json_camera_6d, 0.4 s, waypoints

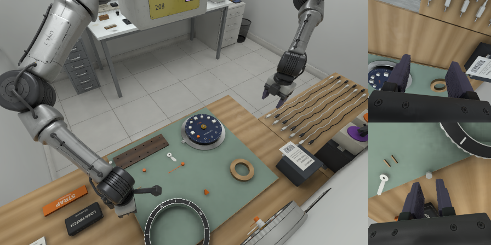R -182 276 652, -1 64 77, 33 73 -60, 23. L 374 -96 826, -2 64 77, 63 60 -49, 60. Base. Camera 756, 2 -64 -77
{"right": {"position": [-0.182, 0.276, 0.652], "rotation": [0.945, -0.244, 0.219, 0.328, 0.729, -0.601], "gripper": 0.023}, "left": {"position": [0.374, -0.096, 0.826], "rotation": [0.777, -0.477, 0.410, 0.629, 0.605, -0.488], "gripper": 0.060}, "base": [0.000, 0.000, 0.000]}

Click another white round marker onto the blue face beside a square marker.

{"right": {"position": [-0.183, 0.304, 0.688], "rotation": [0.945, -0.241, 0.219, 0.326, 0.730, -0.601], "gripper": 0.023}, "left": {"position": [0.374, -0.097, 0.826], "rotation": [0.777, -0.478, 0.410, 0.629, 0.605, -0.488], "gripper": 0.060}, "base": [0.000, 0.000, 0.000]}
